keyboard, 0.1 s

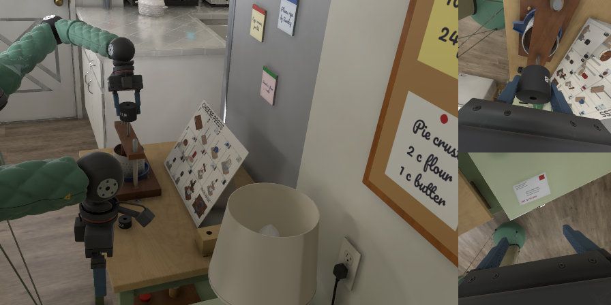R -188 665 706, 0 100 0, 17 0 -99, 110. L -283 696 1495, 17 88 -43, 93 0 37, 57. Base. Camera 968, 4 48 87, 100 -9 0

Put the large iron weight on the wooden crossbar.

L> f15 x10
